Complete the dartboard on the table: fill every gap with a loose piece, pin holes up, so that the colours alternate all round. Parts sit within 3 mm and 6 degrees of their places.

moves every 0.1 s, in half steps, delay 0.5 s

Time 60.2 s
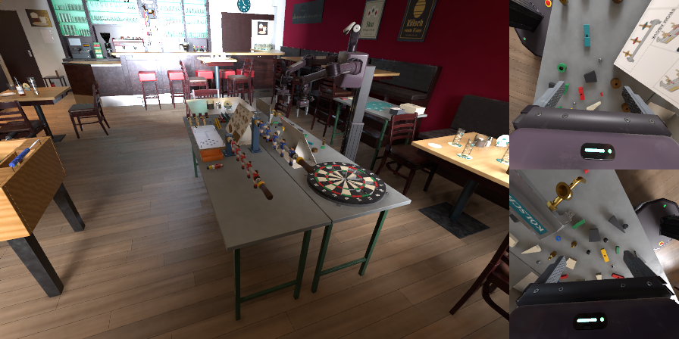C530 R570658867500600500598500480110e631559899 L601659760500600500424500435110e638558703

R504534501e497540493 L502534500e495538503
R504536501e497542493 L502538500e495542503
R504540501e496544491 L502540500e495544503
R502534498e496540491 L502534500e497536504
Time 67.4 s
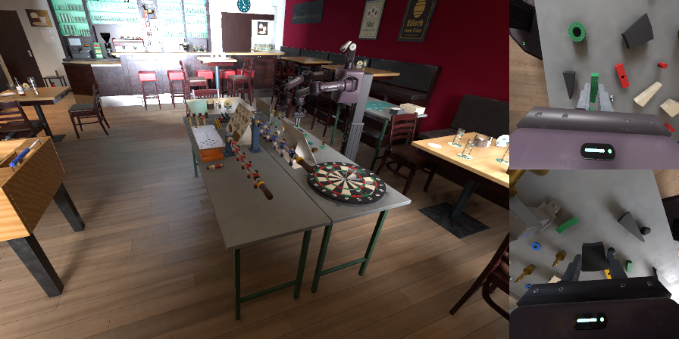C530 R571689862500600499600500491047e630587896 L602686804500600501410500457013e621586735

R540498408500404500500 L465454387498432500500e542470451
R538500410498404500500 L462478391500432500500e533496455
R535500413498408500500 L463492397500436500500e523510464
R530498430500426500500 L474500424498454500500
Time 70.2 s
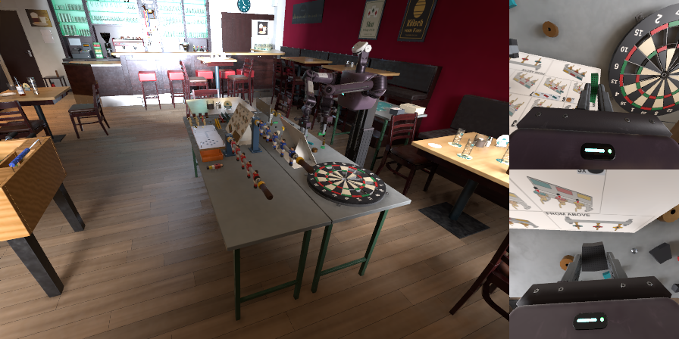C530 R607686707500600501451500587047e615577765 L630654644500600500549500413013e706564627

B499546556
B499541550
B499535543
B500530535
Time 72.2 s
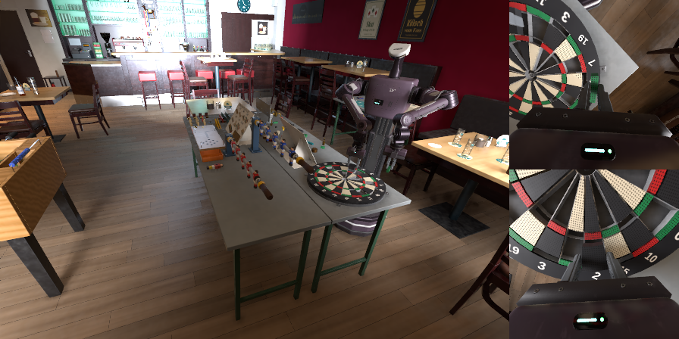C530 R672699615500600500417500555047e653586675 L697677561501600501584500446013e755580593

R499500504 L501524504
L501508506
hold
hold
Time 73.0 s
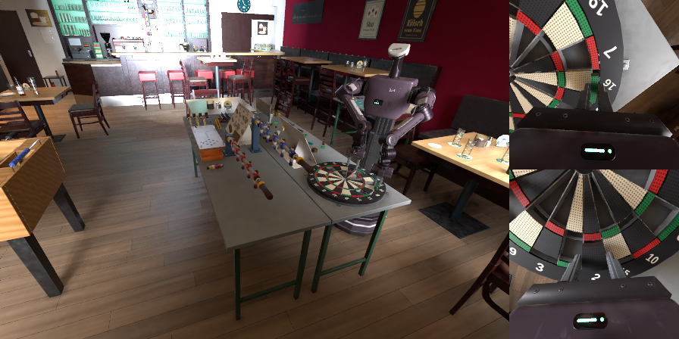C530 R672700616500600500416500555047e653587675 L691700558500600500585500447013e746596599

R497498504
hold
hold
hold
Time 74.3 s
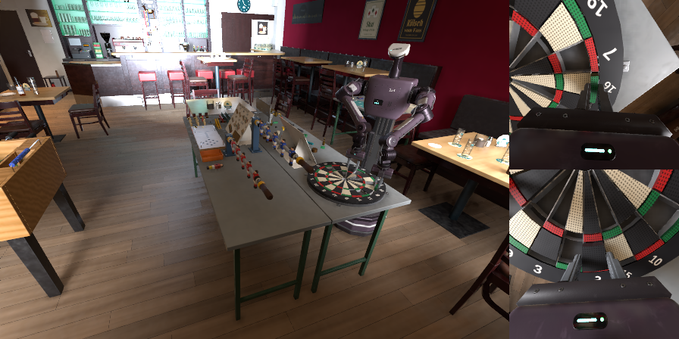C530 R673703616500600500416500555047e654589674 L691703558500600500585500447013e746598599

hold
hold
hold
L502498509
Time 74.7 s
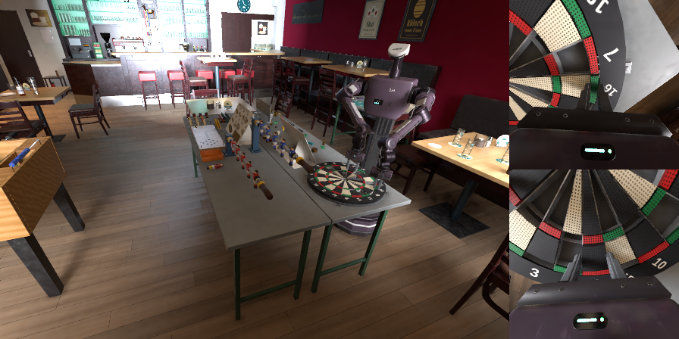C530 R673705616500600500417500555047e655590674 L691705558500600500585500447013e745600600

hold
hold
R500500502498500500511 L502498509500500500511
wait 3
R499498504
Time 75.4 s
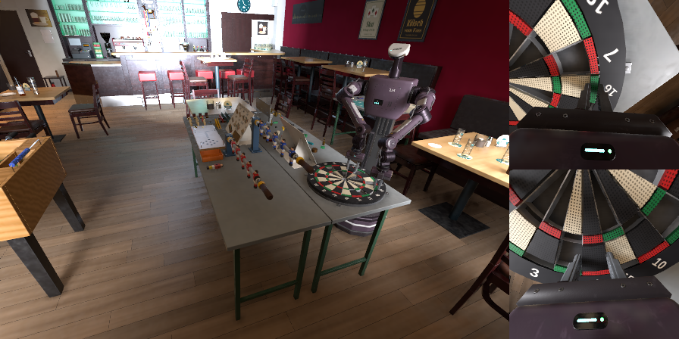C530 R673705616500600500417500555047e655590674 L691705559500600500585500447013e745600600

R501498504500500500500
hold
L503496505
hold
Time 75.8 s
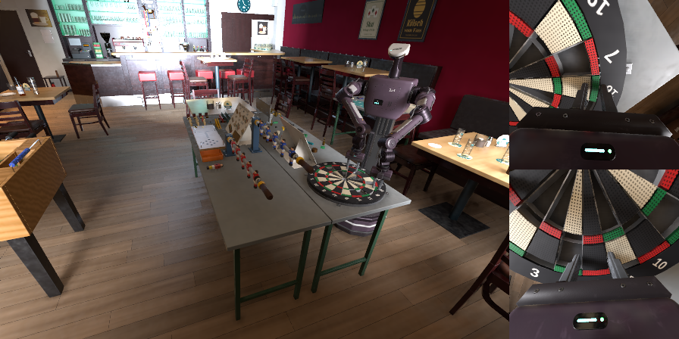C530 R673705616500600500417500555058e655590674 L691705559500600500585500447024e745599599

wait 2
R499480504500500500480 L501486504
R496456509500502500500 L501472506500502500503
R481428527500510500500 L501452515500508500500
R462408550500516500500 L499436528500518500500
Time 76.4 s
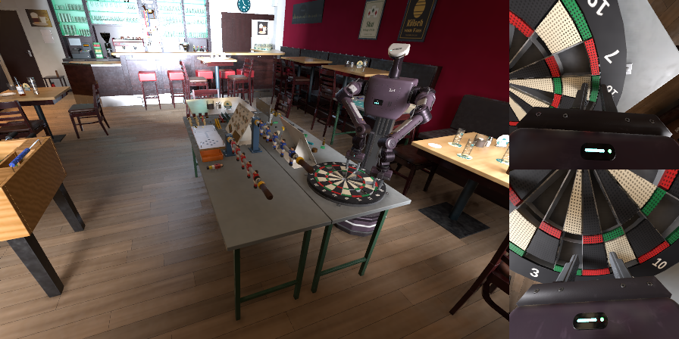C530 R673705616500600500417500555058e655590674 L691705559500600500585500447024e746599599

R444398571500524500500 L492432551500534500500
R434398587500528500500 L488440571500548500500e512444492
R429400592500530498500 L484460580500558500500
R429402592502532498500 L484478584500562498500
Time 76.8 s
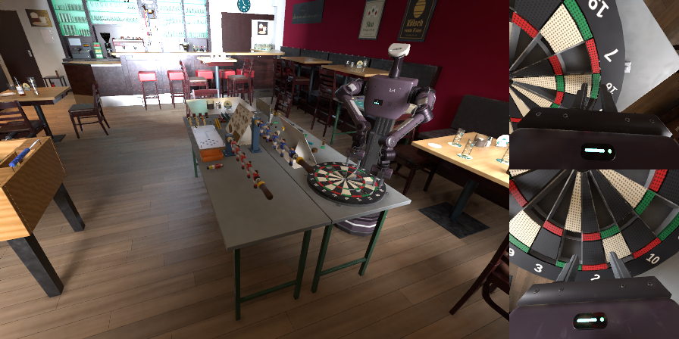C530 R670693619500600500419500559040e650584677 L691697561500600500582500443027e748595597

R430414590502532500500 L484492584500562498500
R430430588502530500500 L482496582500560500500
R430458590502530498500 L485500577500556500500
R430484590502532498500 L487500567502550500500e475486515
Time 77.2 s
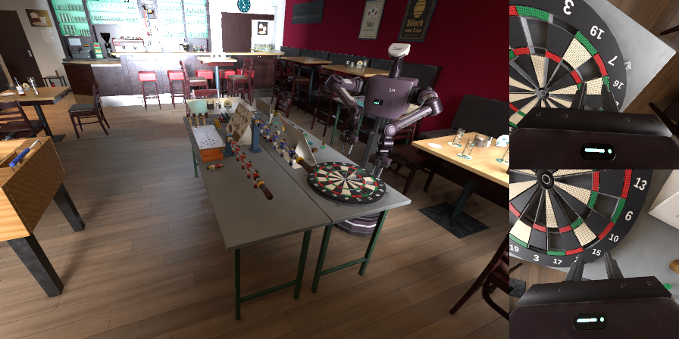C530 R655671637500600499434501575038e635570698 L688687576500600500555500416027e753583594

R430496590502532500500e491508590 L493498546502534500500
R430498588502530502500e495512589 L497498526500518500500
R432498587500530500500e502516586
R437500584500530500500 L504500503
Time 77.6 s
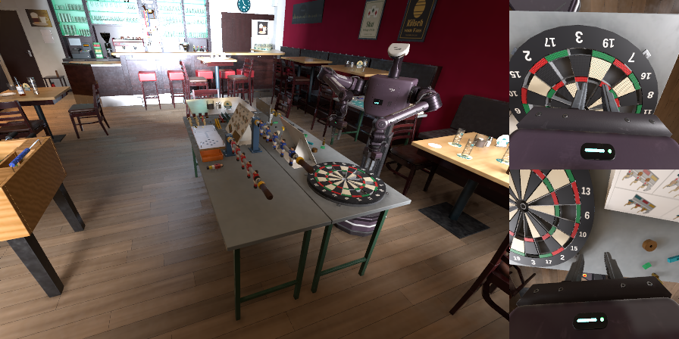C530 R641659654500600499450501587038e628564723 L684686591500600500518499402027e749579596

R451500566502522500500
R469498543502514500500
R486498522502508502500
hold
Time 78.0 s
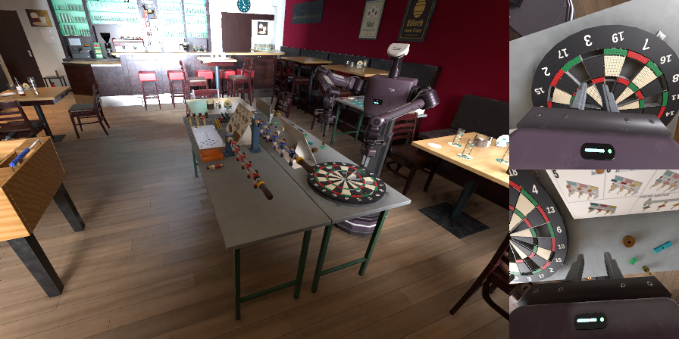C530 R625659674500600499472501596038e627567745 L683686598500600500501500400027e747577598

hold
hold
hold
hold
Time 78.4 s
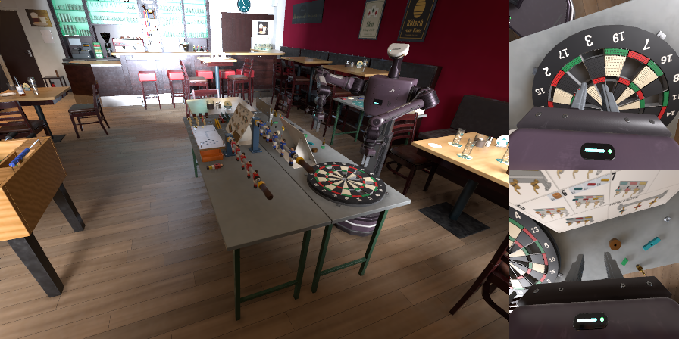C530 R617659684500600500485500599038e628571755 L683686598500600500501500400027e747577598

L502498498
R504498499
L504500499
hold
hold
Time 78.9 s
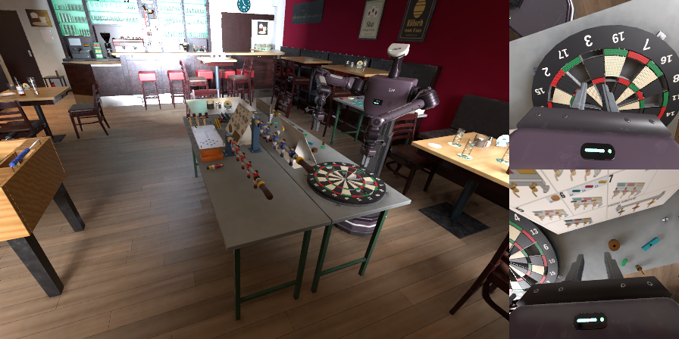C530 R617659684500600500485500599038e628571755 L683686598500600500501500400027e747577598

hold
B500499500
B499496500
B497491499
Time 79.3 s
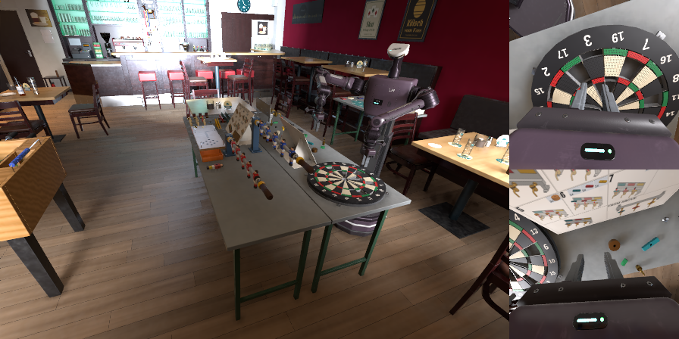C530 R617659684500600500485500599038e628571755 L683686597500600500501500400027e747577598

R502498502 B495486498
B494482498
B492478497
B491473497
B490469496
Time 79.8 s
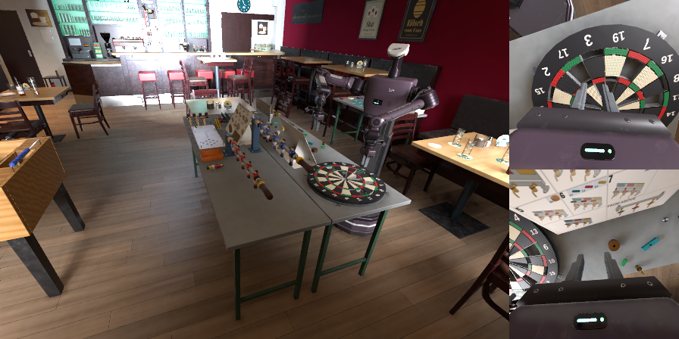C530 R616659685500600500485500599038e627571756 L682687599500600500501500400027e746577599

B489466496
B487462495
B486458495
B484455495
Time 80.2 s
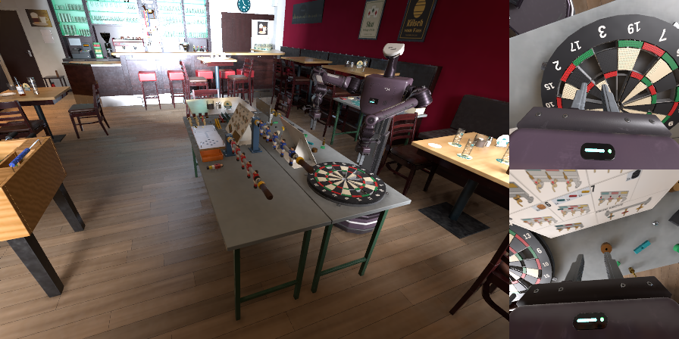C530 R611659695500600500486500599038e622571766 L676686608500600500500500400027e740577608

B483452494
B483449494
B482447494
B481445493
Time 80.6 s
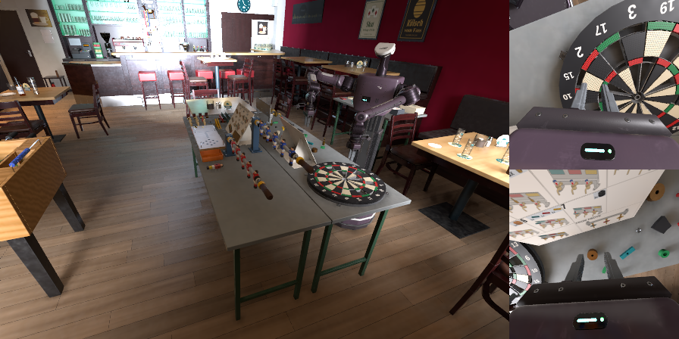C530 R602659712500600500487500599038e614571783 L665686624500600500499500400027e729577623

B481443493
B480441493
B480439493
B479438492
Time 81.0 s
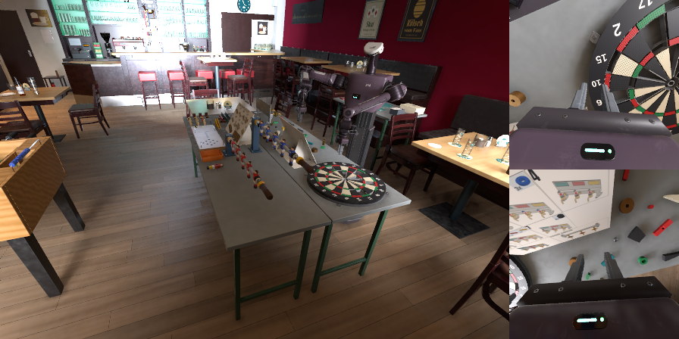C530 R590659735500600500489500599038e603571806 L651686646500600500497500400027e716577644

B479438492
B479439492
B479439493
B479439493
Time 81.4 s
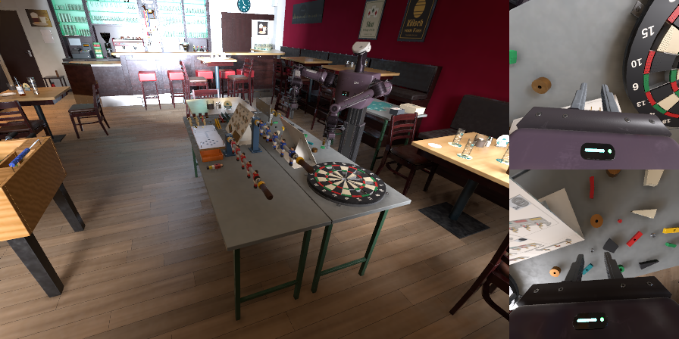C530 R576659763500600500491500600038e591571833 L636686672500600500495500400027e700577668

B479439493
B480440493
B480441493
B481444493
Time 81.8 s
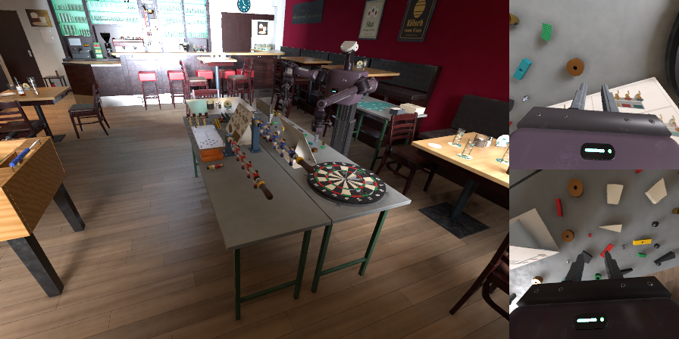C530 R562659792500600500493500600038e579571861 L620686700500600500492500400027e684577694

B482446493
B482448494
B483451494
B484454494
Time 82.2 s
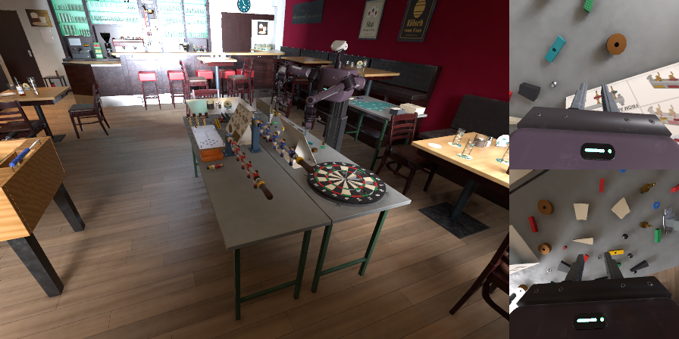C530 R548659824500600500496500600038e568571889 L604686730500600500490500401027e669577720

B486457495
B487460495
B488464495
B489468496
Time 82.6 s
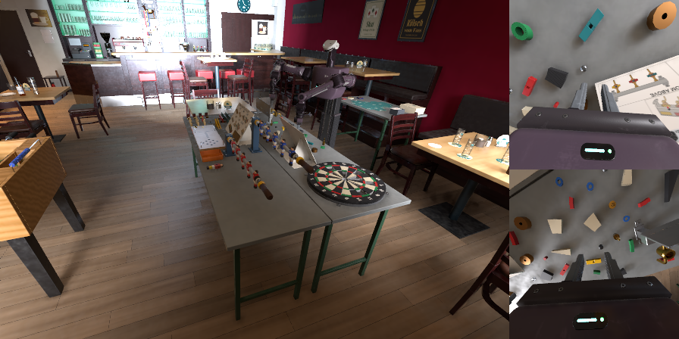C530 R538659848500600500498500600038e559570914 L592686754500600500488500401027e657577743

B490472497
B492476497
B494480498
B495484498
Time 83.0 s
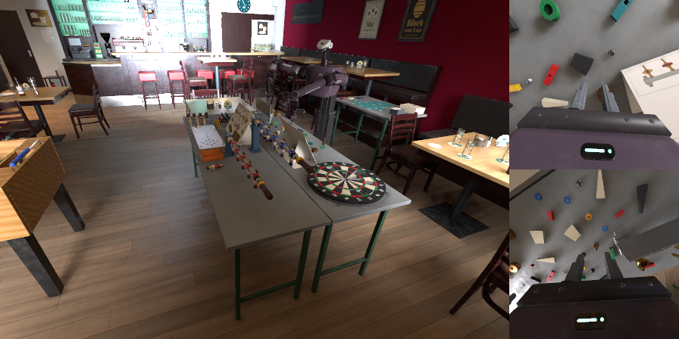C530 R531659865500600500499500600038e552570933 L584686770500600500487500401027e648577760

B496489499
B498494499
hold
hold
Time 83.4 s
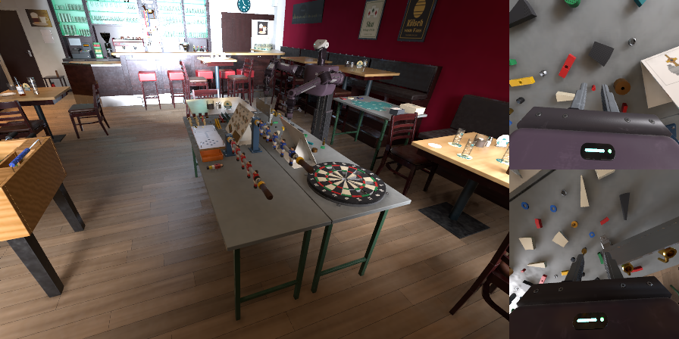C530 R527659877500600500500500600038e548570944 L579686781500600500486500401027e642577771

hold
hold
hold
hold
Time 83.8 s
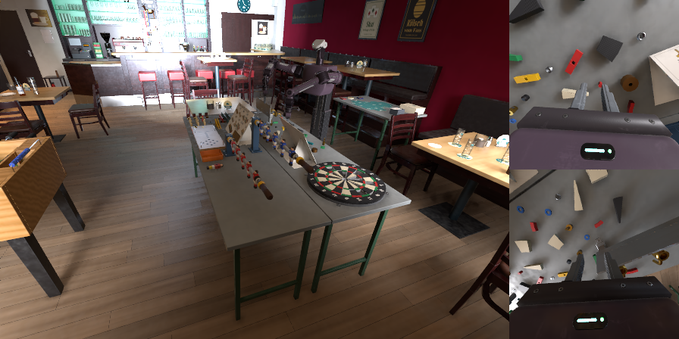C530 R526659880500600500500500600038e547570948 L577686785500600500485500401027e640577774

hold
hold
R483522491 L493498495
R456550483 L478500490
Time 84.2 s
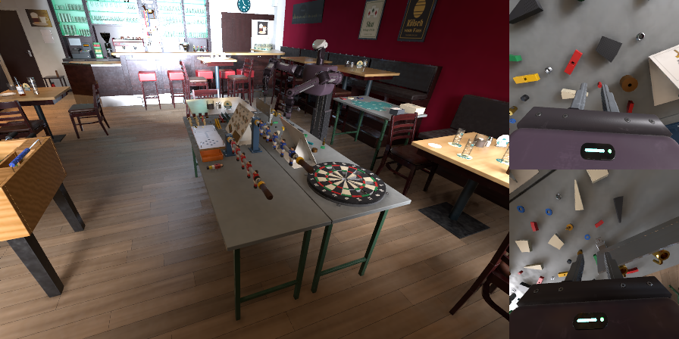C530 R526659880500600500500500600038e547571948 L577686784500600500486500401027e640577774

R426572473 L462504485
R401584463 L455508481
R396588457e470550401 L466520485
R408586462e478566402 L485530491
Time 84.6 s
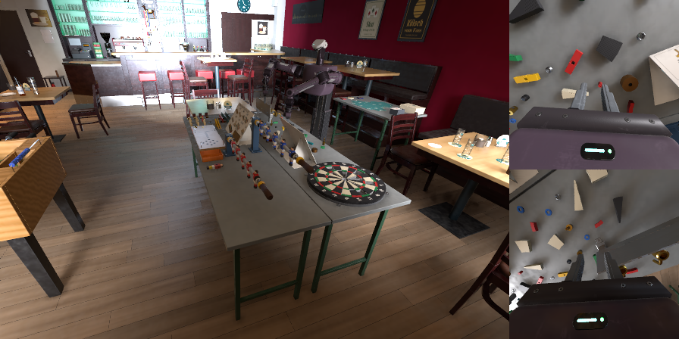C530 R524661879500600500500500600038e546571946 L576686784500600500485500401027e640578775

R441574476e489558420 L500528498e490532508
R472558486 L506518501500502502500e498532502
R493538497 L506508501e495522503
R500522500 L504502501e491510506
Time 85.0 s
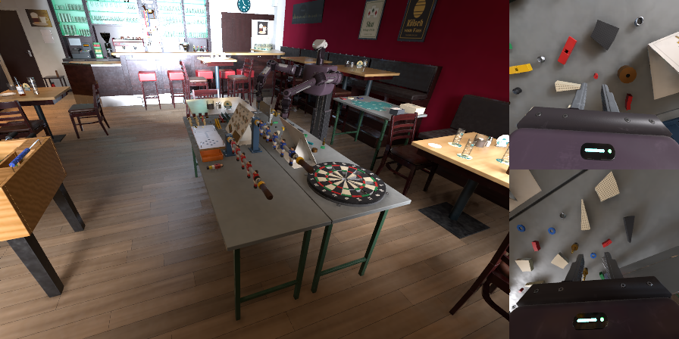C530 R504679872500600500500500600038e540577929 L567689781501600500485500401027e633582780

hold
hold
R504498501
hold
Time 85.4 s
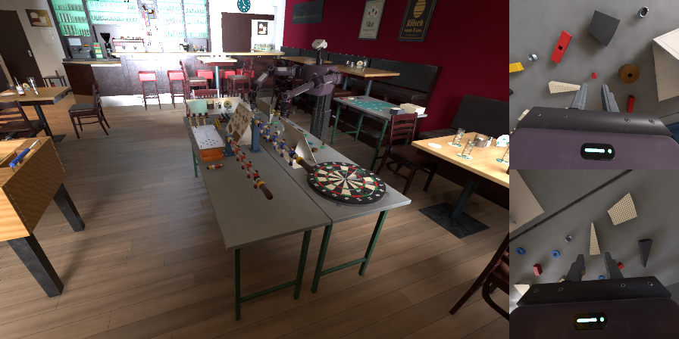C530 R495693868500600500500500600038e539586918 L567694780500600500485500401027e633587781

hold
hold
R502524498 L504524501
R502550498 L502550500
R504562501 L502564498
